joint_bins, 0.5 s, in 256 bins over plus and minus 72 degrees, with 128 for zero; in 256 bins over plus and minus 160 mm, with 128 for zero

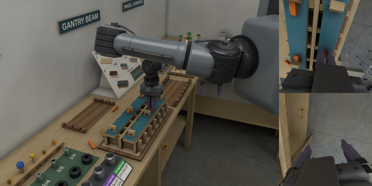R joints 21 3 -16 87 28 -109 13, 533 -196 854, 0 0 -100, -43 -90 0, 94. L joints 102 51 -117 117 -70 -1 104, 417 260 945, 0 -1 -100, -76 -65 0, 11. Torso joints 450. Base. Camera -483 755 1551, 80 -39 -46, -44 -90 -1

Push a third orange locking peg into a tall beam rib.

128 128 128 128 128 128 128 255 132 139 124 136 128 126 124 0 127 128 128 128
